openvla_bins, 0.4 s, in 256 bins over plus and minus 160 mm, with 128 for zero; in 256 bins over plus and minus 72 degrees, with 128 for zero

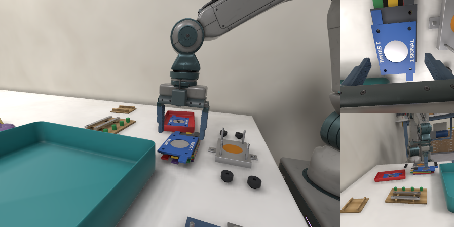R 28 46 429, -4 96 28, 95 13 -30, 100. Base. Camera 231, 2 -96 -28

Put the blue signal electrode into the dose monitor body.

128 129 129 128 128 127 232 128 128 128
